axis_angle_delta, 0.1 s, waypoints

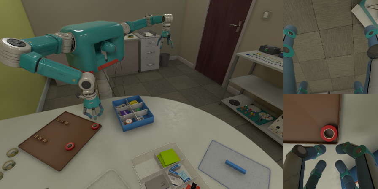R 387 -395 97, 0 -1 -100, 56 83 -1, 27, tips 0 -20 123, 20 0 123, 0 20 123, -20 0 123. L 363 455 275, 0 0 -100, 0 -100 0, 126, tips 0 73 123, 73 0 123, 0 -73 123, -73 0 123. Base. Camera 937 -741 645, -47 68 -56, 82 57 0

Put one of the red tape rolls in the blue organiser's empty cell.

right position: -0.1 -1.2 -0.6; rotation: 0.22 0.05 -0.98 2.3; gripper: 2.7; thumb: 0.0 0.0 0.0; index: 0.0 0.0 0.0; middle: 0.0 0.1 0.0; ring: 0.0 0.0 0.0
left position: 0.1 0.1 0.0; rotation: -0.70 0.67 -0.24 0.1
base: 0.0 0.0 0.0
